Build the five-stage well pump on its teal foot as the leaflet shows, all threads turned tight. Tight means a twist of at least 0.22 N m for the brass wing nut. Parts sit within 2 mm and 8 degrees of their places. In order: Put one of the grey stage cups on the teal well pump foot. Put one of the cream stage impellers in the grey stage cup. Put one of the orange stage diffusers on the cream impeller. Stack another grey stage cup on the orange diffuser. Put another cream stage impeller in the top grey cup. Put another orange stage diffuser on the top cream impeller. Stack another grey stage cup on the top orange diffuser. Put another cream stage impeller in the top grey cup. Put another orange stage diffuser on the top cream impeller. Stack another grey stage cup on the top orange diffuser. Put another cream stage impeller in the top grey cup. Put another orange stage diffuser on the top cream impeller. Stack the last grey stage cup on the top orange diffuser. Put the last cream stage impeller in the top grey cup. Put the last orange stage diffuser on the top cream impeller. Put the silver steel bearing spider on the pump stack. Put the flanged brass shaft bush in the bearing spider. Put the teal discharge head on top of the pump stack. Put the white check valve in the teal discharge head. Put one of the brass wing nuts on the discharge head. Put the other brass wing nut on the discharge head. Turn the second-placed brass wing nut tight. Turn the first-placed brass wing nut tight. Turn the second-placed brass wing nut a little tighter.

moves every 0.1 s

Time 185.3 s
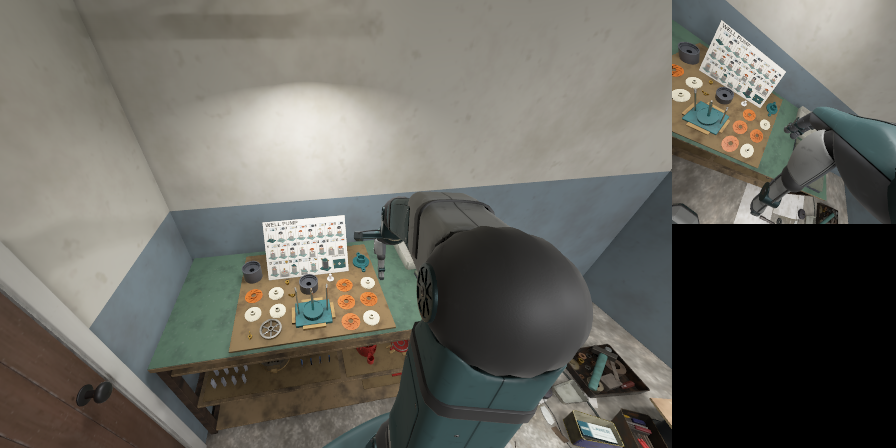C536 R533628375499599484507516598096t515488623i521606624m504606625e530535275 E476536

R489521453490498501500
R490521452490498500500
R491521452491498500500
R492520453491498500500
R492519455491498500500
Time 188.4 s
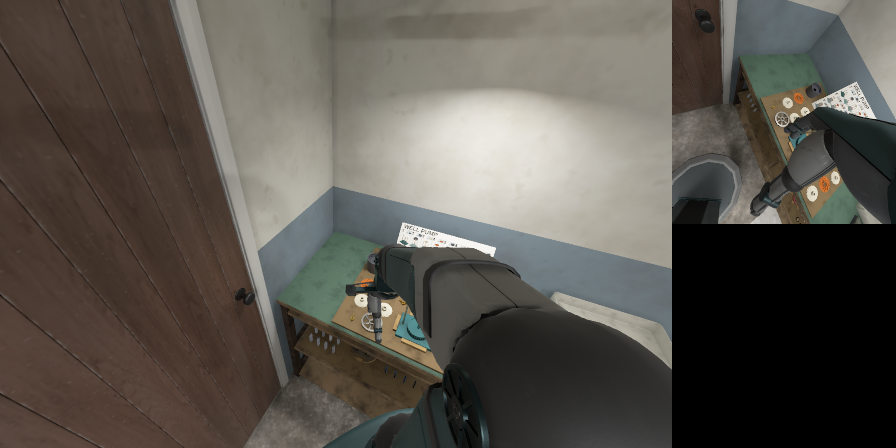C536 R527643340499593463502537593096t515488623i521606624m504606625e529536258 E476536

B521500499
B536500500
B549500500
B558500500
B563500501
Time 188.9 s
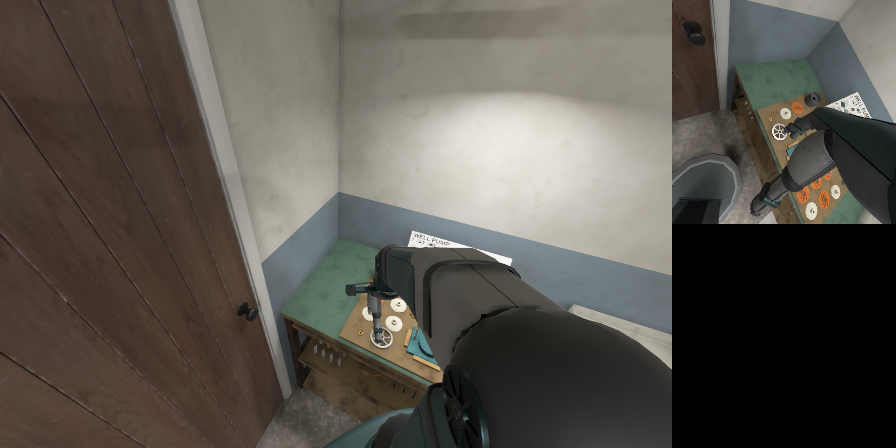C536 R527643340499593463502537593096t515488623i521606624m504606625e531536255 E476536

B565500501
B564500501
B559500501
B550500501
B539500501
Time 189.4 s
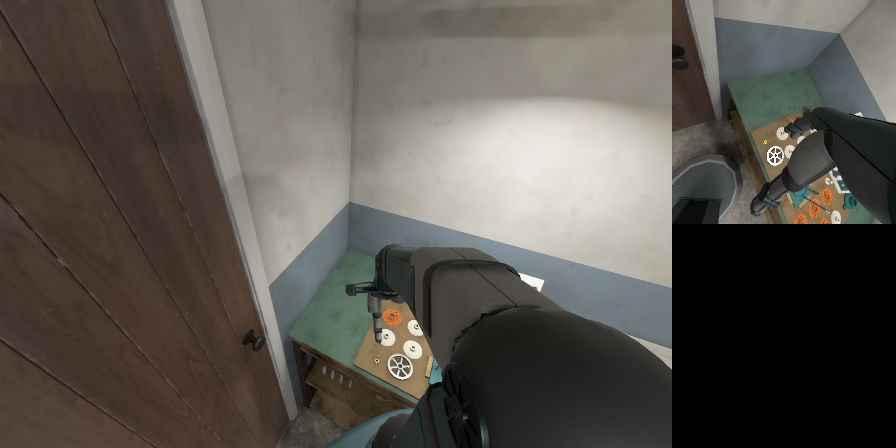C536 R527643340499593462502538593096t515488623i521606624m504606625e531536255 E476536

B526500500
B512500500
B503500496
B499500487
B499500475
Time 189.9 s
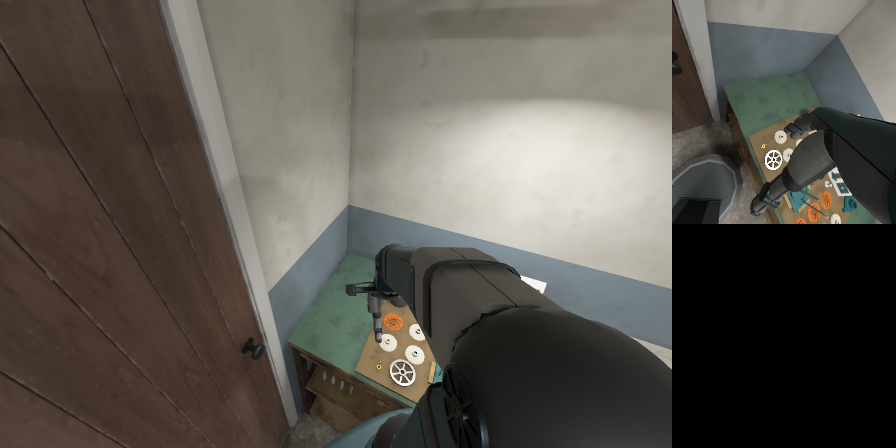C536 R527643340499593463502537593096t515488623i521606624m504606625e529536259 E476536

B500500464
R500500501 B501500454
B500500444
R501500500 B500500436
R501500500 B500500430
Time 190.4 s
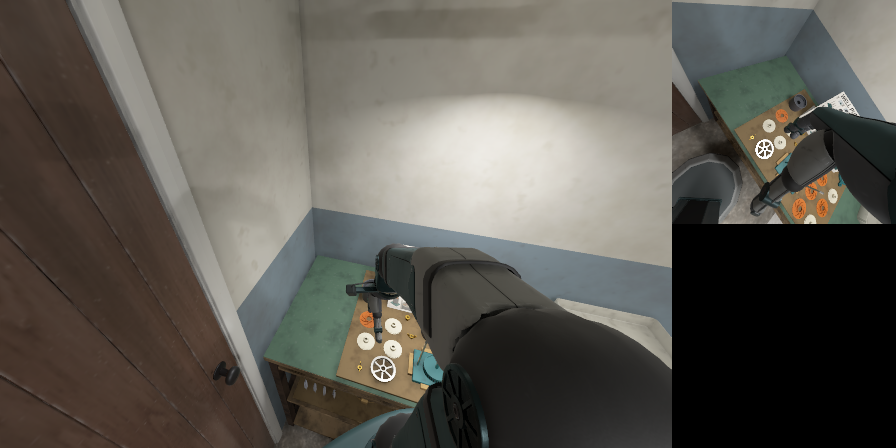C536 R527643340499593463502537593096t515488623i521606624m504606625e529536258 E476536

B500500424
B500500420
B500500417
B500500416
B500500416
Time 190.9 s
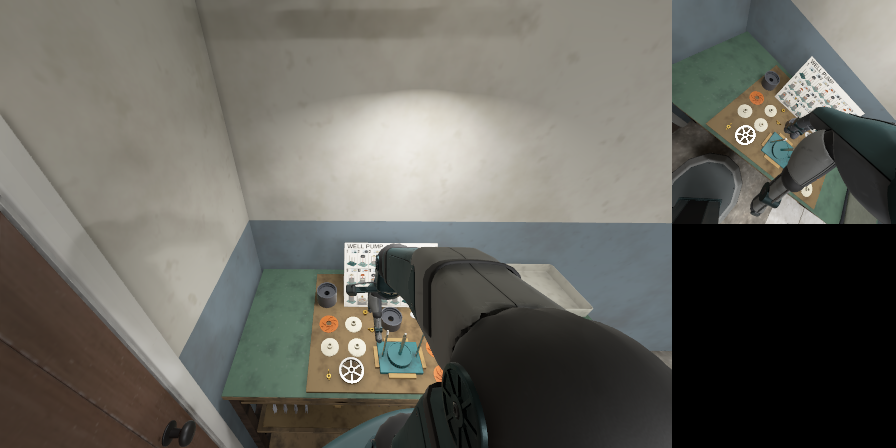C536 R527643340499593463502537593096t515488623i521606624m504606625e529536258 E476536

B500500418
B500500421
B500500425
B500500432
B500500439
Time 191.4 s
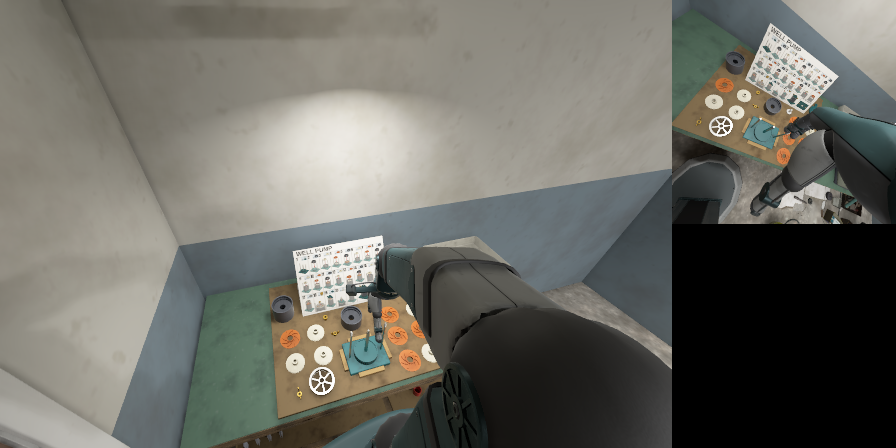C536 R527643340499593463502537593096t515488623i521606624m504606625e529536258 E476536

B500500448
B500500457
B500500467
B500500478
B500500489
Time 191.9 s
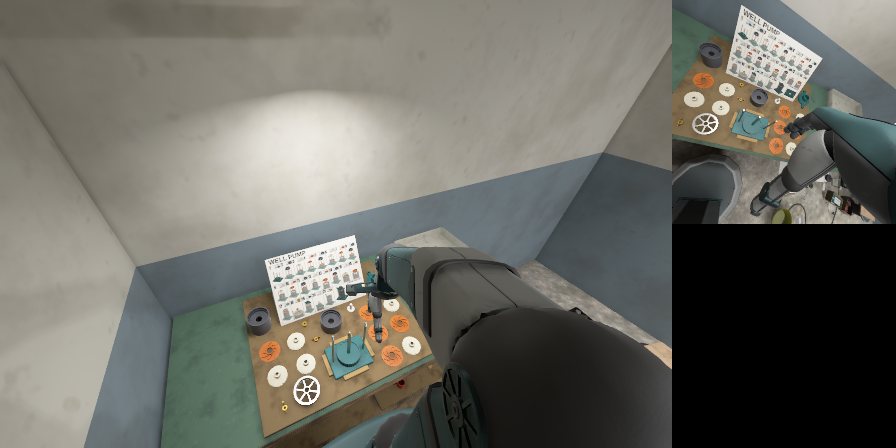C536 R527643340499593463502537593096t515488623i521606624m504606625e529536258 E476536

R499500500
hold
hold
hold
E500504
E500524
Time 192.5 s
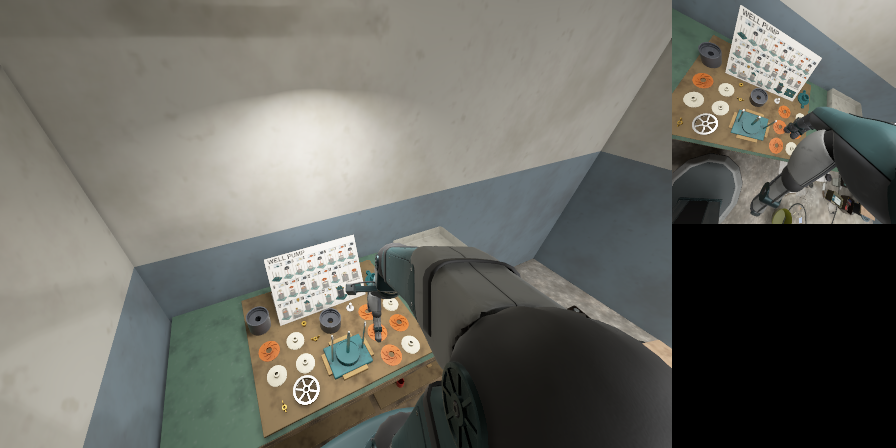C537 R527643340499593463502537593096t515488623i521606624m504606625e529536258 E476536

E499553
E499579
E499588
E499573
hold
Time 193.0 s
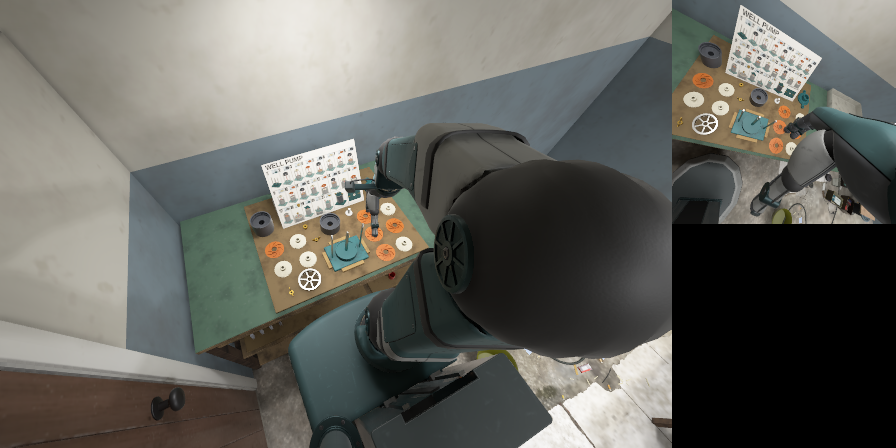C557 R526634345499593463501537593096t515488623i521606624m504606625e529527263 E476557

hold
hold
hold
hold
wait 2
B496500499
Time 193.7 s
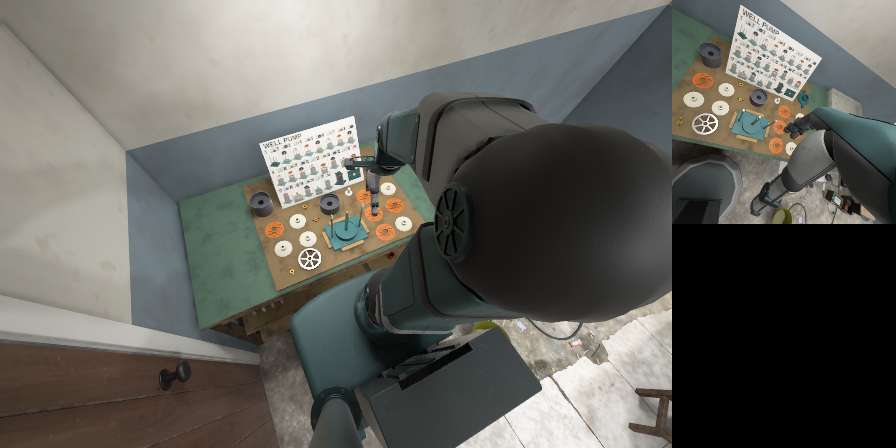C560 R526633346499593463501537593096t515488623i521606624m504606625e529526264 E476560

B485500499
B469500500
B456500500
B451500500
B455500500
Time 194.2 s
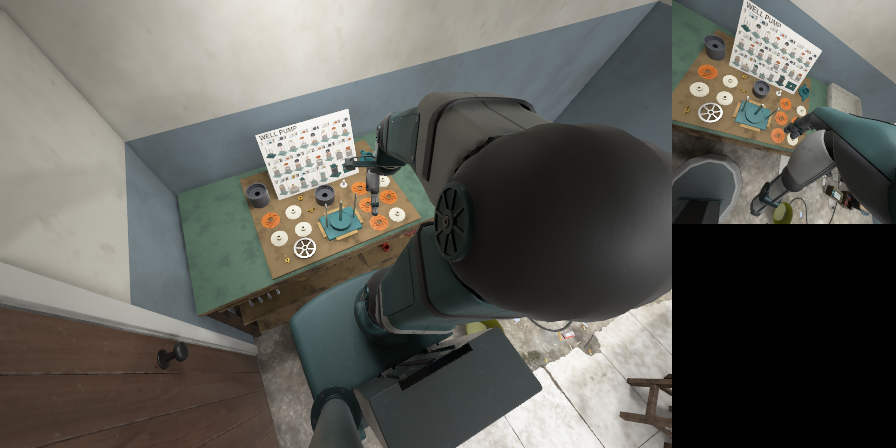C560 R526633347499593463501537593096t515488623i521606624m504606625e529526265 E476560

B468500501
B485500501
hold
hold
hold
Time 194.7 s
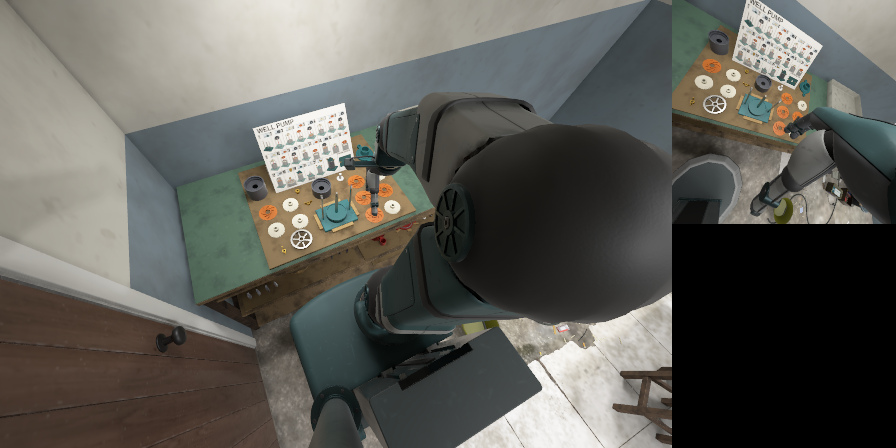C560 R526633346499593463501537593096t515488623i521606624m504606625e529526264 E476560

hold
hold
hold
hold
R494504504501498500500t500511501i500489501m500488500
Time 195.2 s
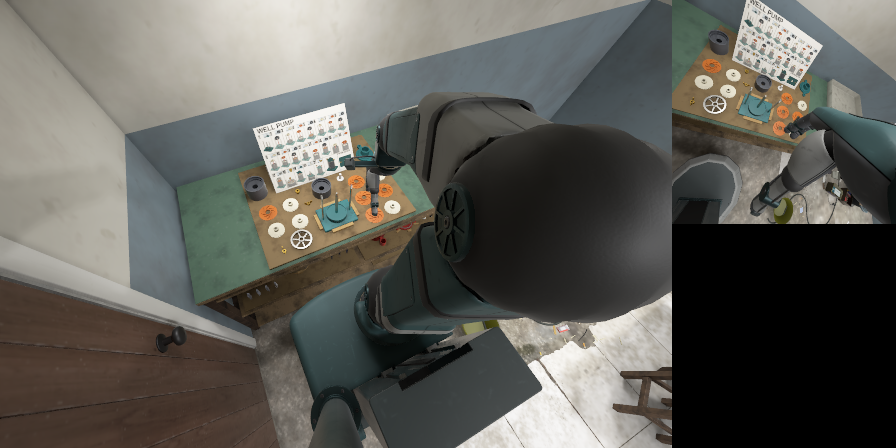C560 R526633346499593463501537593096t515488623i521606624m504606625e529526264 E476560

R487509508502495500500
R476517515504491500500t500513501i500487501m500488500
R467524521505488500500t500512500i500489500m500488500
R461528524506488501500t500512500i500489500m500488500
R459529525507488501500t500512500i500490500m500488500
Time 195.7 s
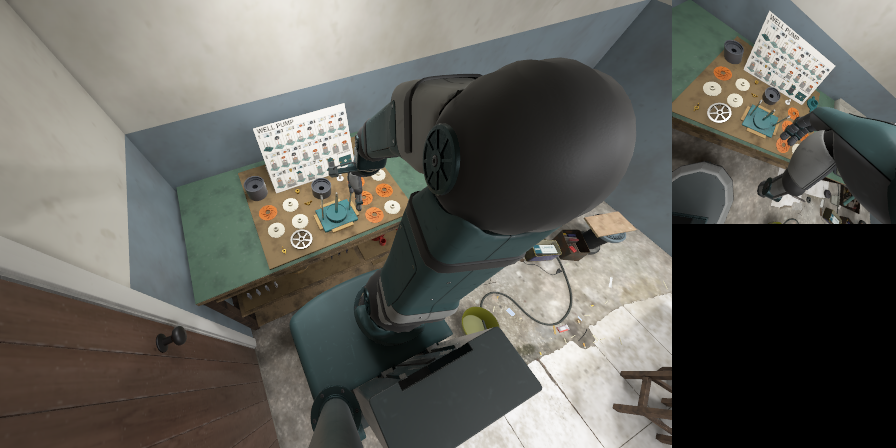C560 R514643355505595469486531594066t515506624i521587626m504587625e529526279 E476560

R458529525507489502500t500512500i500489500m500488500
R457529525507489502500t500511500i500489500m500488500
R457529525507490502500t500509500i500488500m500488500
R457529526507491503500t500509500i500487500m500488500
R457529526507492503500t500509500i500494500m500495500
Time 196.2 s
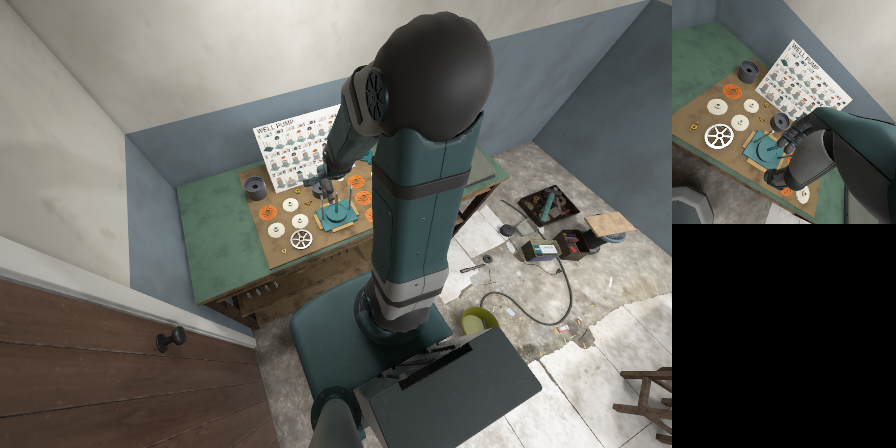C560 R494658368507598481468520593033t515521625i521570626m504569626e520530302 E476560

R457530526507493503500t500505500i500494500m500495500
R458530526507493503500t501508498i500492498m500496499
R458529526507494503500t500503500i500498500m500498500
R458529526507494504500t500509498i500494498m500497499
R458530526507494504500t499500500i500503500m500501500
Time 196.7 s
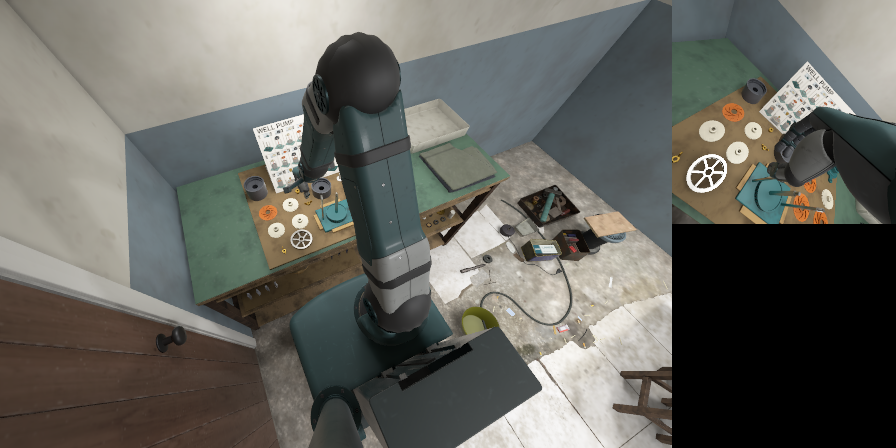C560 R473673382504600492456509589017t515530624i521562625m504564625e507542322 E476560

R458530526506495504500t500499500i500502500
R459530526506495504500m500501500
R459529527506495504500t500498501
R459529527506496504500
R458530527506496504500
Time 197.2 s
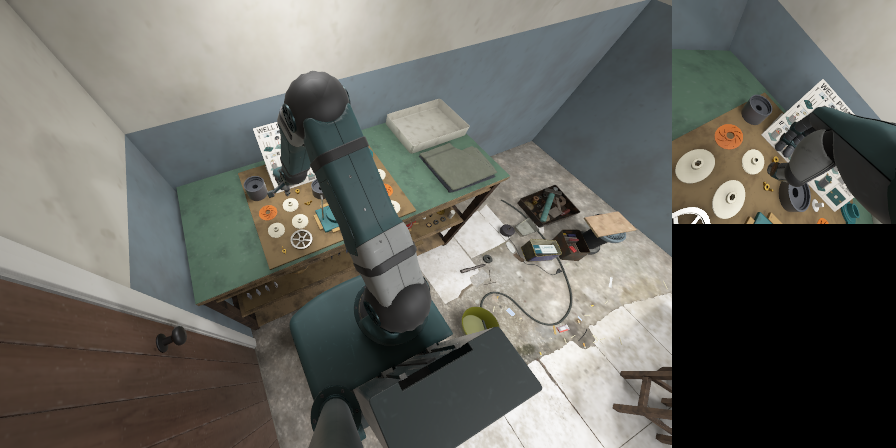C560 R452688396499600502448498586020t515529624i521564625m504564625e494560335 E476560

R458530527507496504500
R459530527507496504500
R459529527506497504500
R459530527506497504500
R459530527506497505500
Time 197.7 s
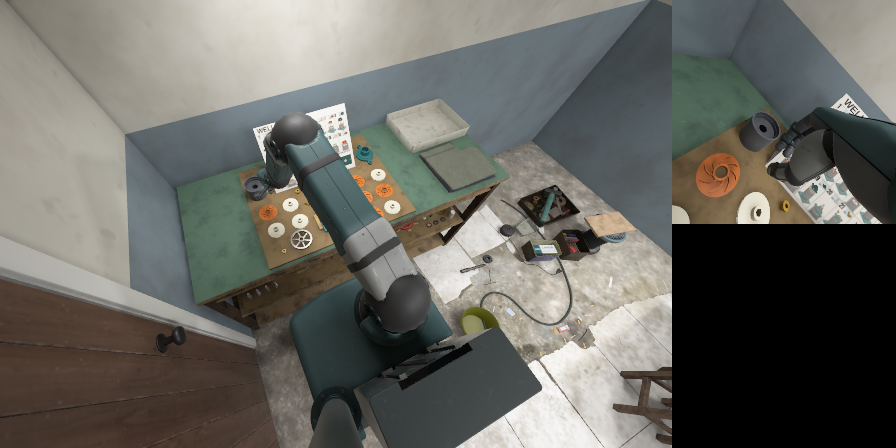C560 R431704411492599511443486581020t515529624i521564625m504564625e483583342 E476560

R460529527506497505500
R463527525505498504500
R472520519504498503500
R482512512503499502500
R491505506
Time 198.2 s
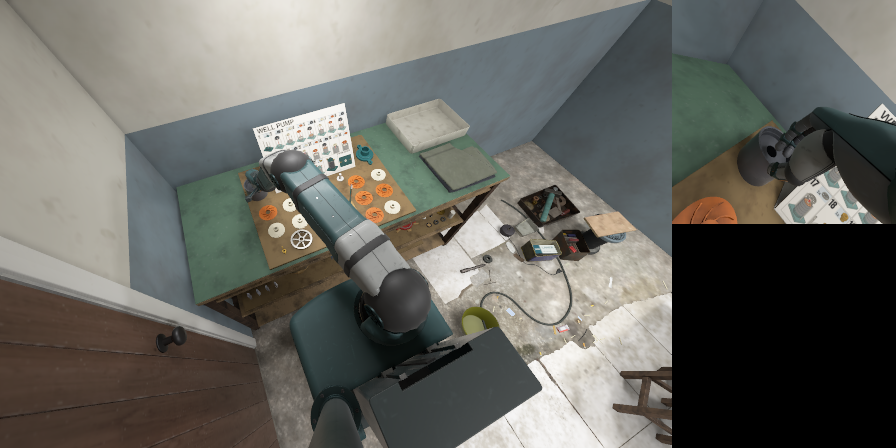C560 R415715421487597518441478578020t515529624i521564625m504564625e478606344 E476560

R496503503501500501500
R498501502501500501500
R499501501
hold
R500500500
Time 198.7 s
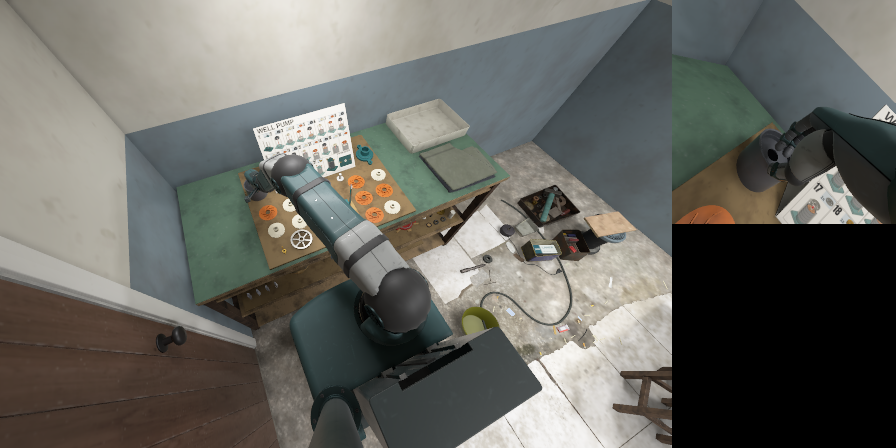C560 R413716422486597519441476577020t515529624i521564625m504564625e478609344 E476560

hold
hold
R502505499
R504511499
R504515499
R502514499
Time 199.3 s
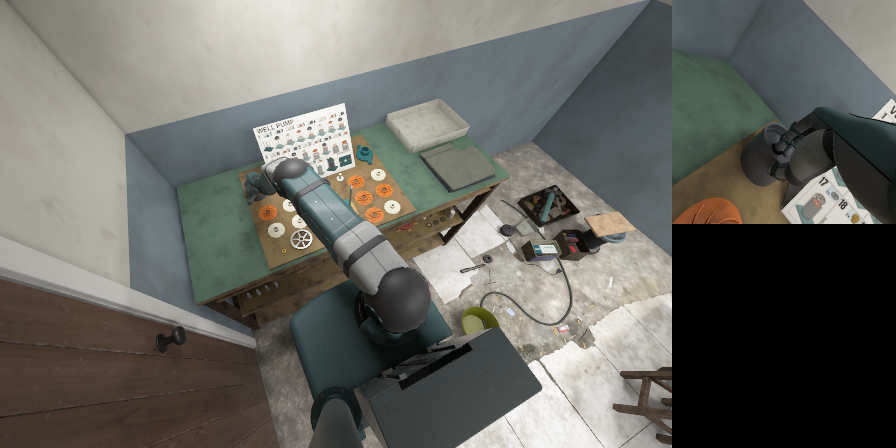C560 R414721422486597519441476577020t515529624i521564625m504564625e478611344 E476560

R501512499
R500509500
hold
hold
hold
hold
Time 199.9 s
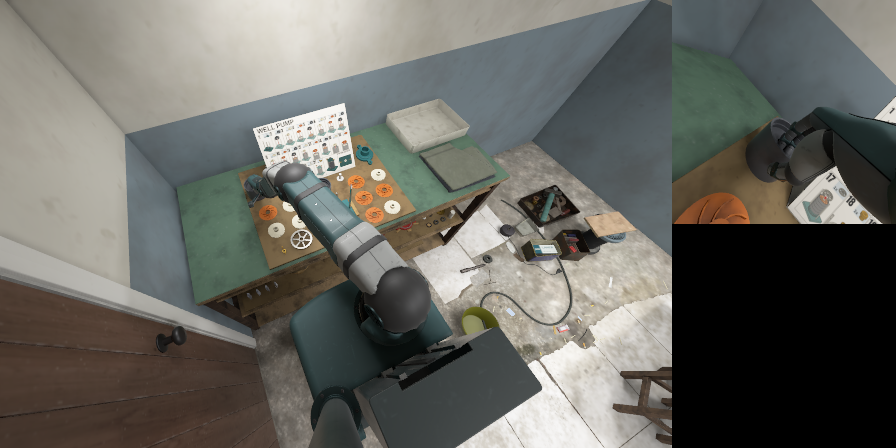C560 R414724422486597519441476577020t515529624i521564625m504564625e478615344 E476560

Rt500505500i500496500m500496500
hold
Rt500505500i500496500m500496500
Rt500505500i500496500m500496500
Rt500505500i500496500m500496500
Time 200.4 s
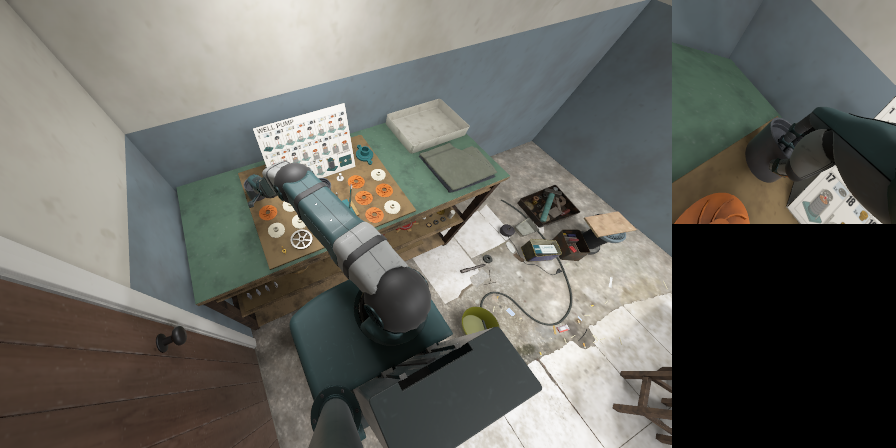C560 R414724422486597519441476577009t515535625i521559625m504559625e478615344 E476560

Rt500505500i500496500m500496500
Rt500500499i500495500m500495500
Rt500499499i500501500
Rm500495500
Rt500501500i500502500m500495500
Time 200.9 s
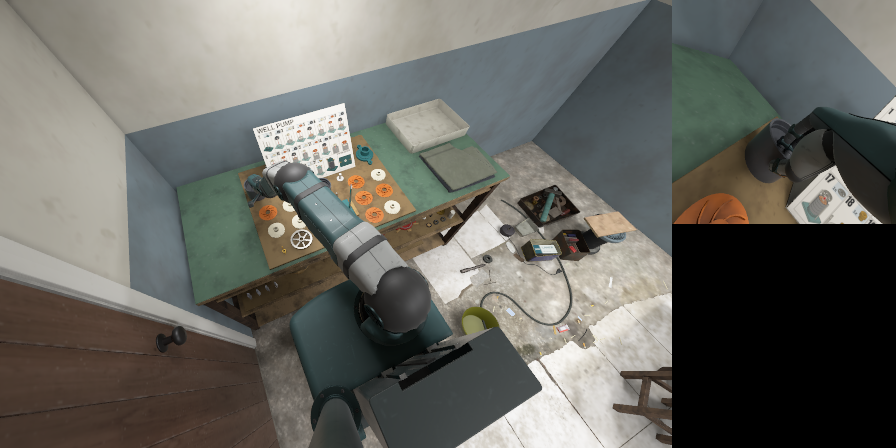C560 R414724422486597519441476577007t515534624i521558625m504554626e478615344 E476560

Rt501509498i500493498m500498499
Rt502517494i499487496m500497497
Rt502523491i499485494m500495496
Rt502521492i499487495
R500501500m501494497
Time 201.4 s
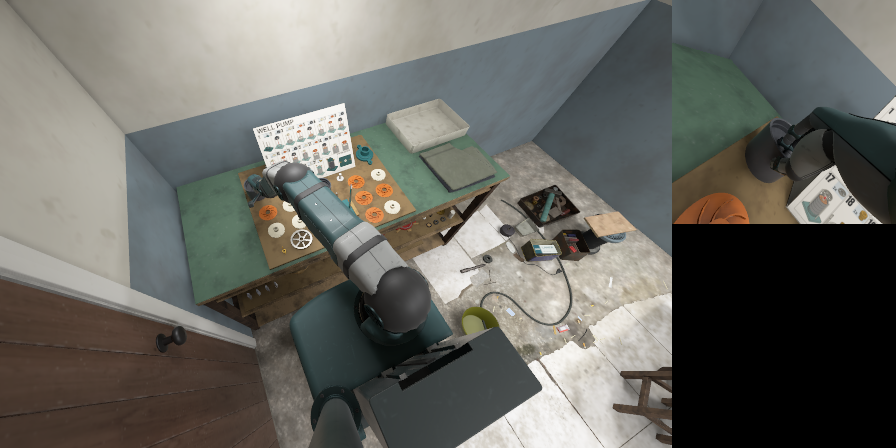C560 R414724422486597519441476577002t515537624i521555625m504554624e478615344 E476560

hold
hold
hold
R500493500
R503484500500500500500
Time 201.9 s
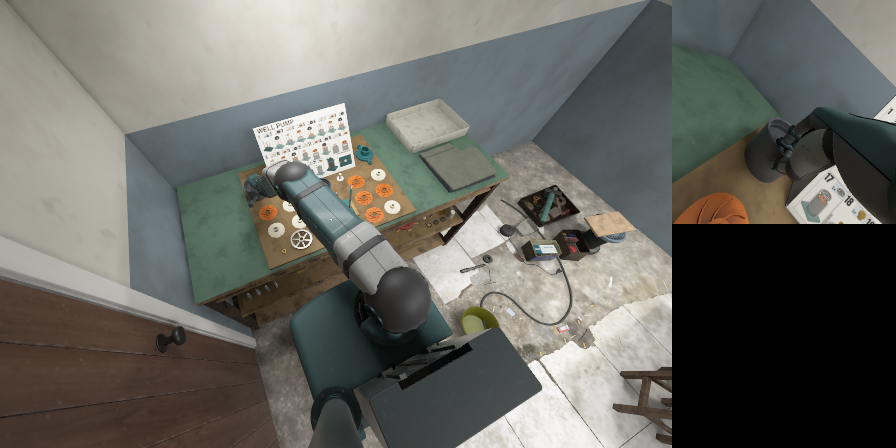C560 R414722422486597519441476577002t515537624i522554625m505554625e478614344 E476560

R513472499500502500500
R527467496500503500500
R538464494500504500500
R544466493500505500500
R546468493500506500500
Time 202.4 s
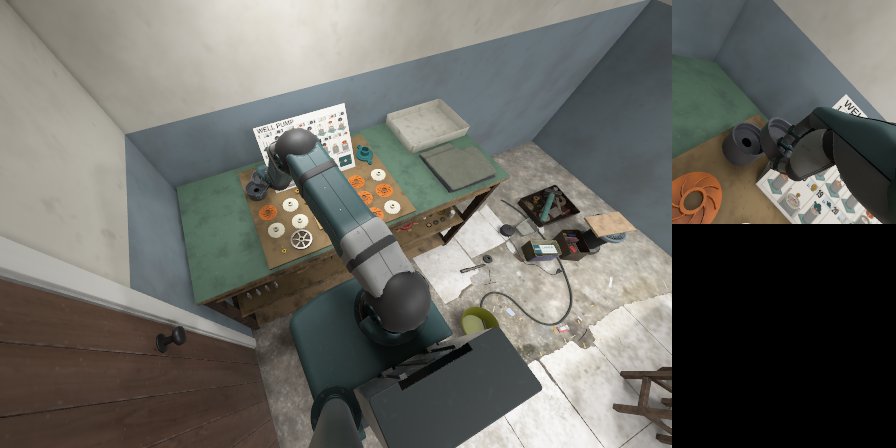C560 R431706419487597521447475581002t515537624i522554625m505554625e483592345 E476560

R547469492500506500500
R548471490500506500500
R549473488499506500500
R550476486499506499500
R550479483500506499500
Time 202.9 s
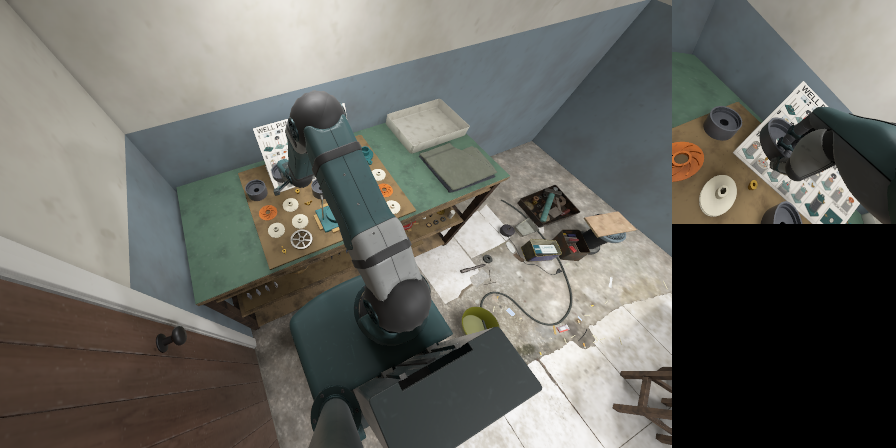C560 R452693414489597522455476586002t515537624i522554625m505554625e494571343 E476560

R551484480500507500500
R551487478500507500500
R551489476499507500500
R550491475499508499500
R550493474500508500500
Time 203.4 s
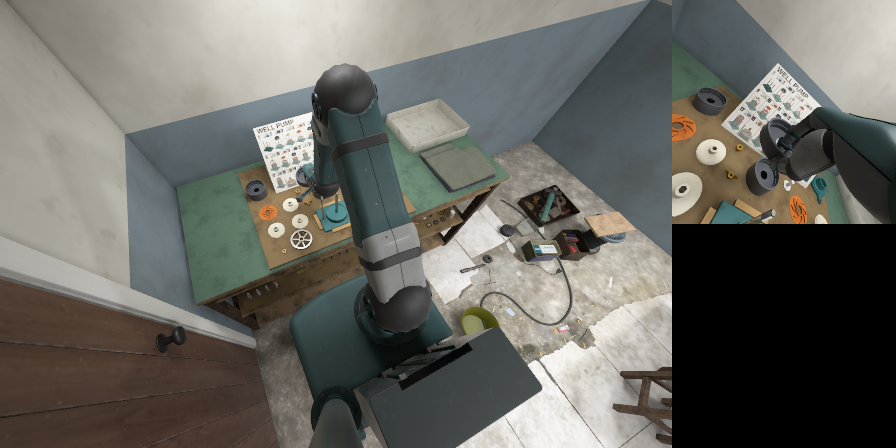C560 R478686402491597523466476591002t515537624i522554625m505554625e505558339 E476560

R550494474500508500500
R549494474500509499500
R546494476499508499500
R534495483500507499500
R521497490500504500500
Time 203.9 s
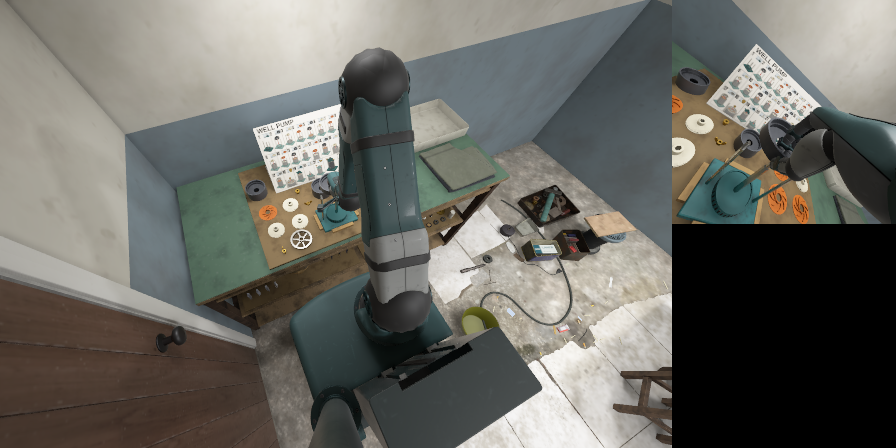C560 R501683389495597524479475595002t515537624i522554625m505554625e515552336 E476560

R512499495500503500500
R507500498
hold
hold
R501499500
hold
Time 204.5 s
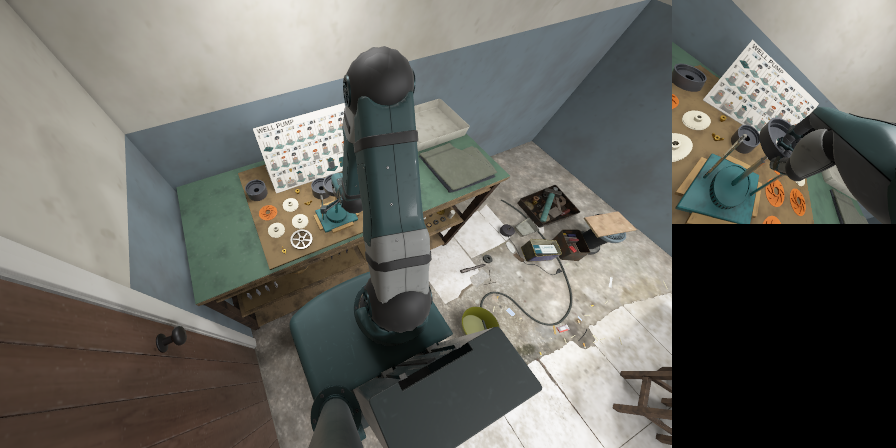C560 R503683388495597524481476595002t515537624i522554625m505554625e517551336 E476560

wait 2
R500500500
hold
R500501500
R500505500t503520492m500495498
R501510500
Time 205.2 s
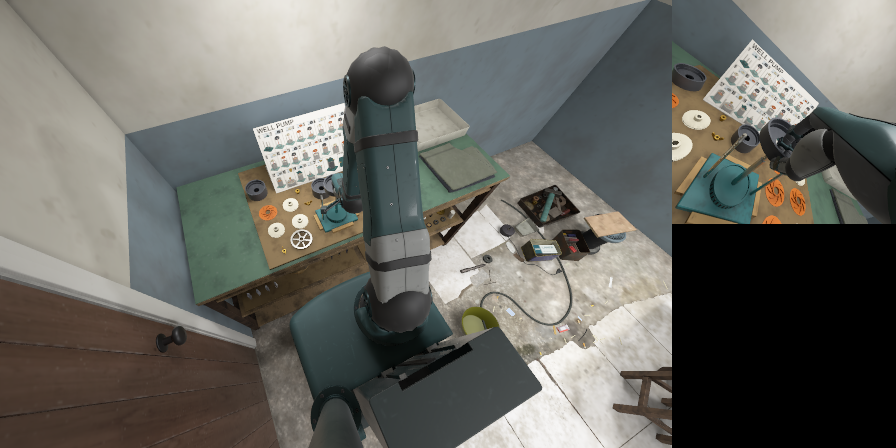C560 R503683388495597524481475595002t515537624i522554625m505554625e517552337 E476560

R501515500
R501517501
R501519501
R501521500
R501527500
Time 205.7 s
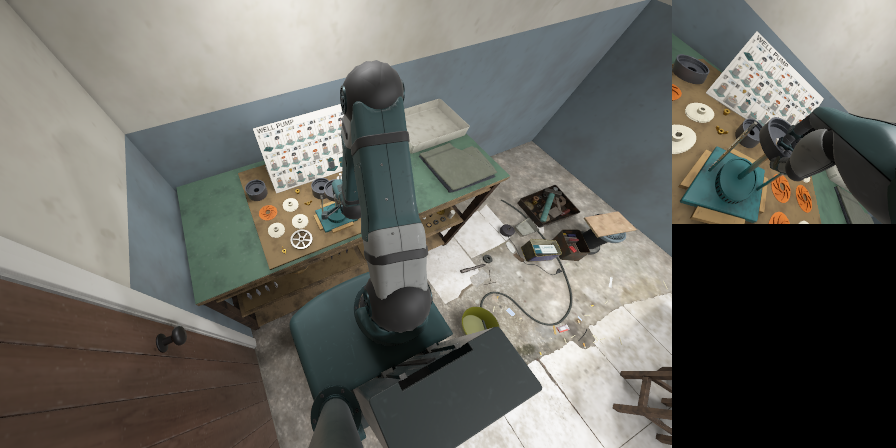C560 R504693388496597524482476595002t515537624i522554625m505555625e516560343 E476560

R501532500
R501535500500500500500
R500535500
R500535500
R500535500
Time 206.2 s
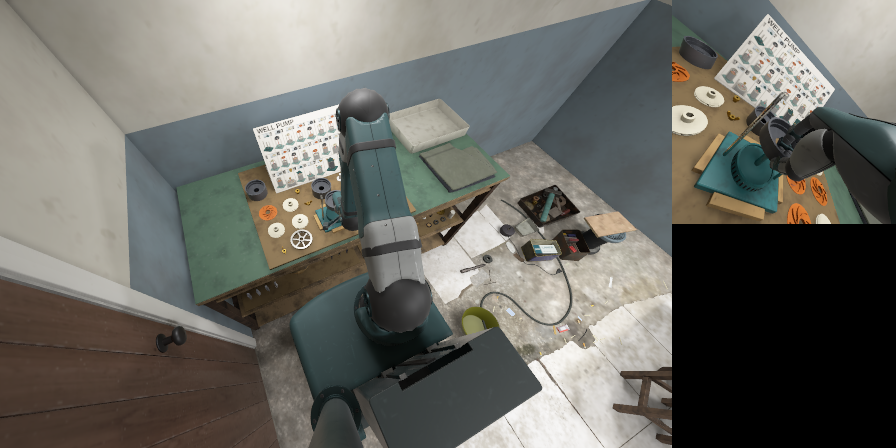C560 R504708388496597524482476595002t515537624i522554625m505555625e514578353 E476560

R500535500
R500533500
R500525499
R500516499
R500509500
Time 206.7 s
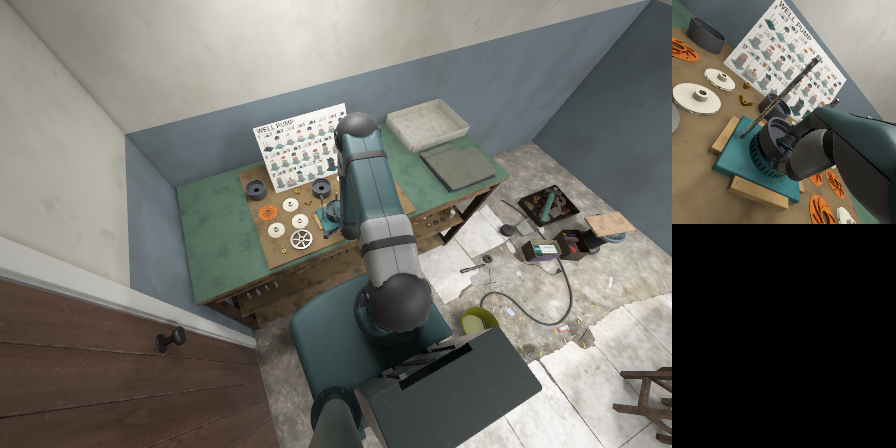C560 R504725388496597524482476595002t515537624i522554625m505555625e514593358 E476560

R500506500
R500503500
R501502500
Ri498486494
hold
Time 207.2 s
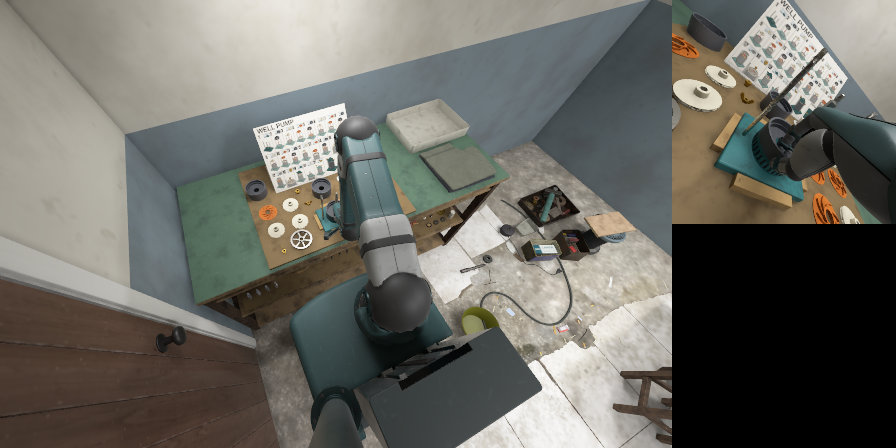C560 R504726389496597524482475595002t516537624i522554625m505555625e514595358 E476560

hold
Rt501510497i500493498m500497499
Rt500499500i501500500m500500501
Rt500498500i501503500m500502500
Rt500496500i501504500m500505500
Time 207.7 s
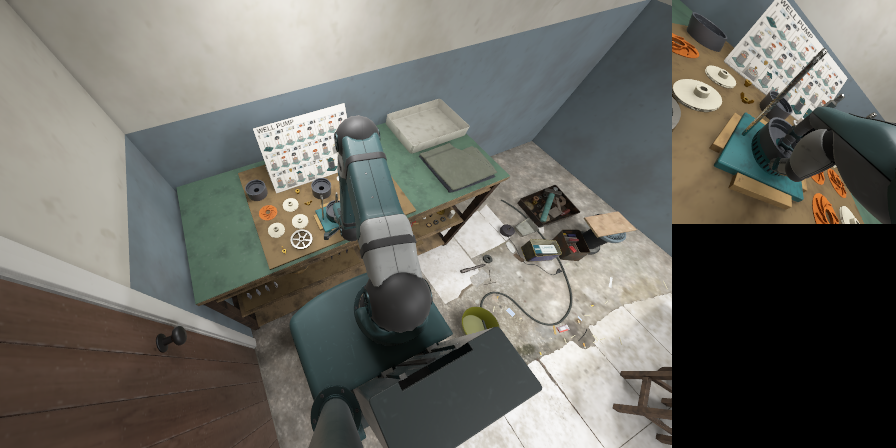C560 R504726389496597524482475595005t515535624i521556625m505555626e514594358 E476560

Rt500497500i501504500
hold
Rt500499500m500503500
hold
Rm500503500
hold
R499496501m501503501
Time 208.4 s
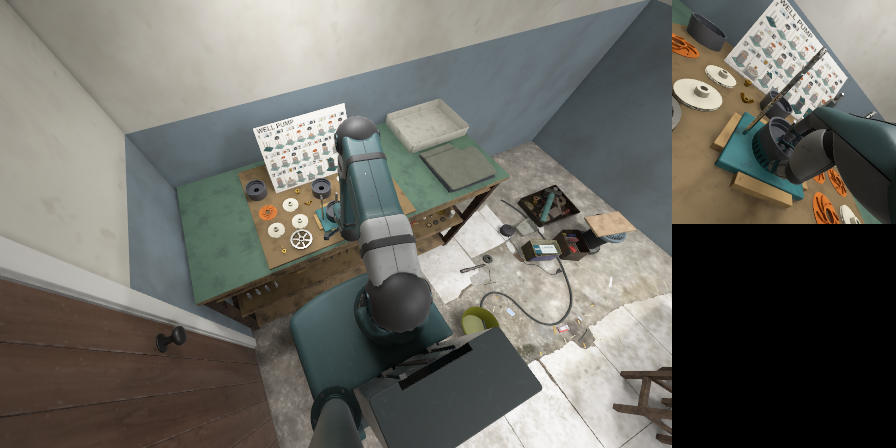C560 R504727388496597524482475595012t515533624i521560625m505559624e514595358 E476560

R499491500m501503501
R499483500m501503501
R499474501
R499464502
R499457502
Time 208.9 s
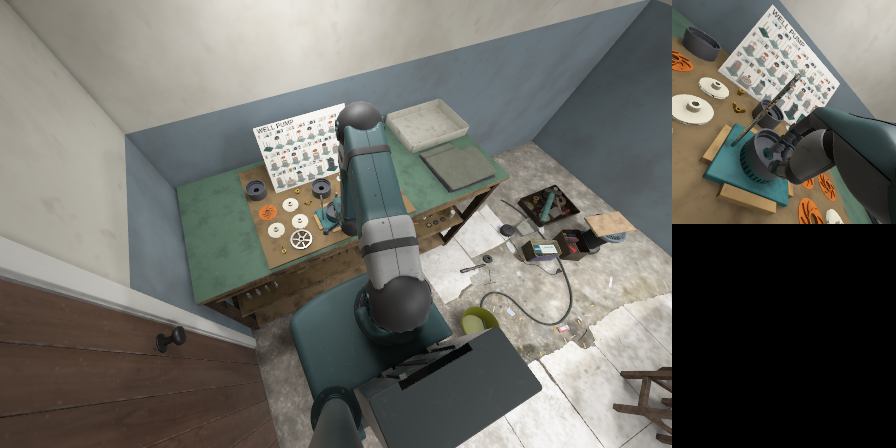C560 R504714388495597524482475595012t515533624i522560625m505560625e514585356 E476560

R499453501m500503501
R499452501
R499460500i500501500
R500474500i500502500m499500500
R500486500m499499499
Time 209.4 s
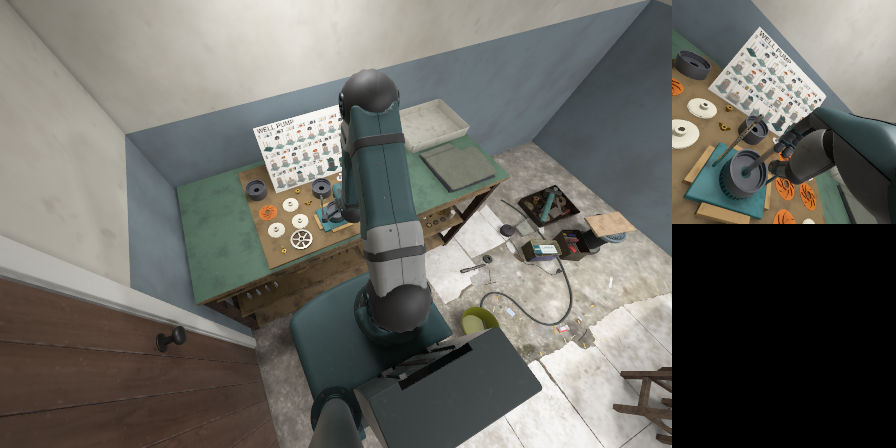C560 R504695389496597524482475595014t515533624i522561625m505563626e516564346 E476560

R500492501
R500496500t500499500
hold
R500499500
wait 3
Rt500499501i500502501
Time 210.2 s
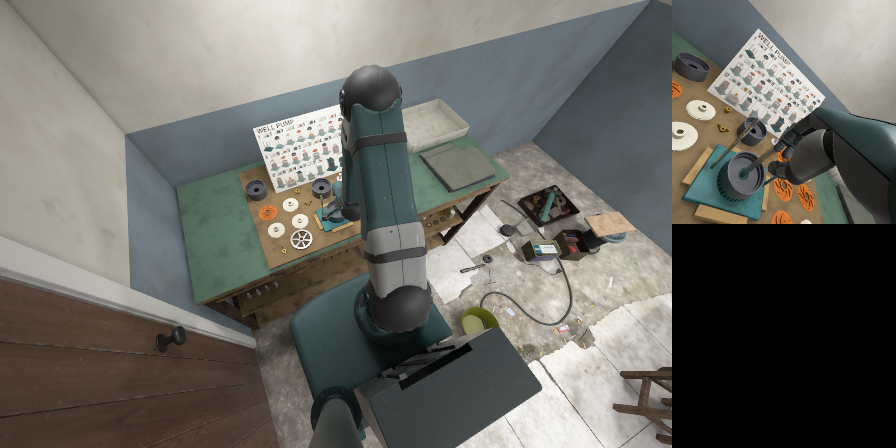C560 R504694388496597524482476595015t515532624i522562625m504562625e516562344 E476560

Rt500490502i499513502m500494496
Rt500474502i497529502m501482477
Rt500464500i496537499m502481459
Rt500465497i495532496m502490461
Rm501500473
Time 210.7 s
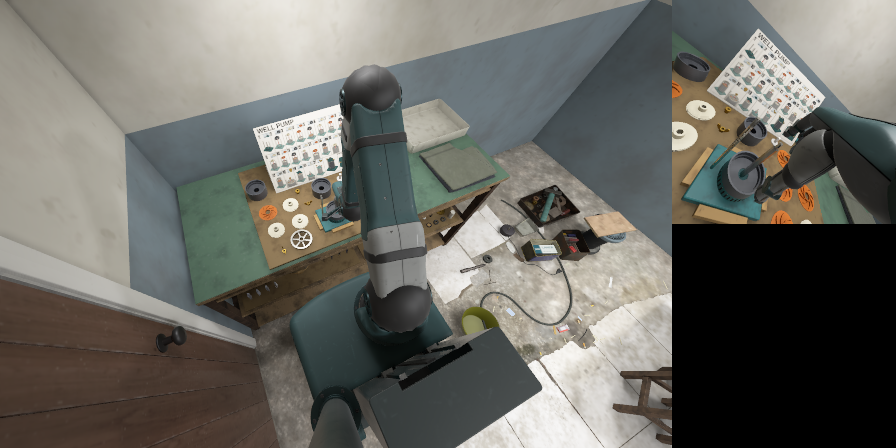C560 R504694388496597524482476595063t515494625i517602625m506543583e516562344 E476560

Rm500501488
Ri499502499
Rm500500497
R497499500500499500500t500511501i499489501
R490497501500497499500i500486501m500500499
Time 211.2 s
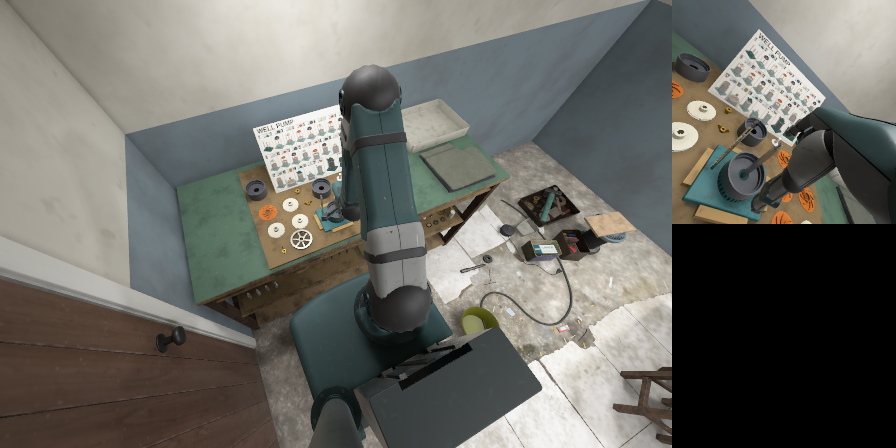C560 R503694388496597524481476595063t515493624i515598626m506544574e516562344 E476560

R479495503499494498500t500515501
R465495504498490497500t500512500i500489500
R455498503498487496500t500511500i500495500
R450503502498486496500t500506500i500495500
R450510499498486497500t500503500i500497500
